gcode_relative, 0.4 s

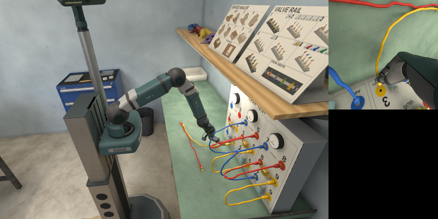R 668 104 76, 77 -39 -51, -8 73 -67, 0, tips 17 34 126, 17 51 126, 6 45 63. Base. Camera 264 -769 909, 3 86 -52, 100 -7 -6

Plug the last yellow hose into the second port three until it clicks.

G91 G1 X8.1 Y2.3 Z1.8 A2.0 B-0.8 C-2.1 S0.0
